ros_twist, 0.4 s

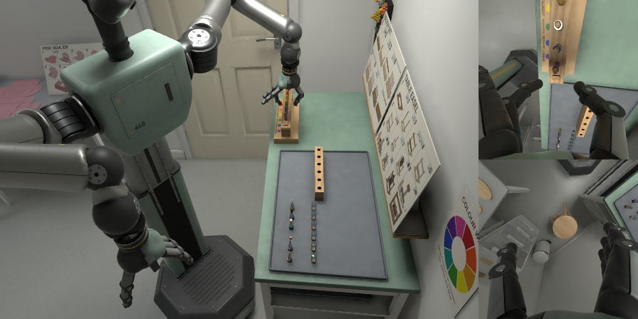R 488 -273 424, 0 0 -100, 0 100 0, 126, tips 0 -75 145, 23 74 147, 0 74 147, -23 74 147. L 107 599 199, -6 -4 -100, 79 61 -7, 47, tips 0 33 145, 23 -101 131, 0 -32 146, -23 -103 129. Base. Camera 932 -333 1114, -57 43 -70, 69 71 -12

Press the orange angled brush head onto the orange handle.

right_twist: {linear: {x: 0.000, y: 0.000, z: 0.000}, angular: {x: 0.00, y: 0.00, z: 0.00}}
right_gripper: {position: 0.126}
right_thumb: {thumb_x: 0.000, thumb_y: 0.000, thumb_z: 0.000}
right_index: {index_x: 0.000, index_y: 0.000, index_z: 0.000}
right_middle: {middle_x: 0.000, middle_y: 0.000, middle_z: 0.000}
right_ring: {ring_x: 0.000, ring_y: 0.000, ring_z: 0.000}
left_twist: {linear: {x: 0.152, y: -0.178, z: -0.038}, angular: {x: 0.00, y: 0.00, z: 0.00}}
left_gripper: {position: 0.048}
left_thumb: {thumb_x: 0.000, thumb_y: 0.000, thumb_z: 0.000}
left_index: {index_x: 0.000, index_y: 0.000, index_z: 0.000}
left_middle: {middle_x: 0.000, middle_y: 0.000, middle_z: 0.000}
left_ring: {ring_x: 0.000, ring_y: 0.000, ring_z: 0.000}
cmd_vel: {linear: {x: 0.000, y: 0.000}, angular: {z: 0.000}}
